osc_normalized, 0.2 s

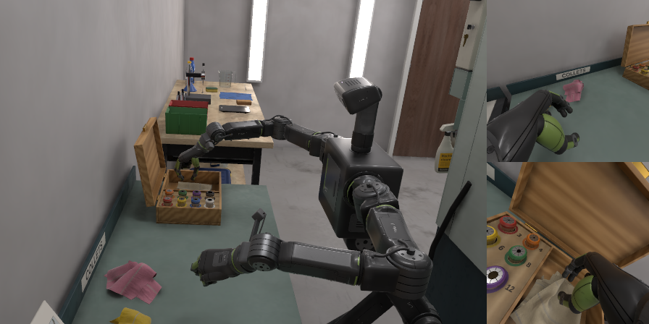R 583 -378 95, 1 0 -100, 100 -2 1, 26, tips 15 26 124, 24 67 125, 6 68 125, -10 40 66, -21 39 60. L 465 349 146, -1 -57 -82, -99 12 -6, 39, tips 15 -20 124, 23 -74 125, 6 -74 125, -10 -40 66, -21 -39 60. Base. Camera 484 1286 792, -7 -93 -35, -100 5 7

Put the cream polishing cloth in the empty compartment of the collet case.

[0.036, 0.115, -0.052, 0.012, 0.035, 0.037, 0.46, 0.000, 0.000, 0.000, 0.000, 0.000, 0.000, 0.000, 0.000, 0.000, 0.000, 0.000, 0.000, 0.000, 0.000, 0.000, 0.000, 0.000, 0.000, 0.000, 0.000, 0.000, 0.17, 0.000, 0.000, 0.000, 0.000, 0.000, 0.000, 0.000, 0.000, 0.000, 0.000, 0.000, 0.000, 0.000, 0.000, 0.000, 0.000, 0.000, 0.000]
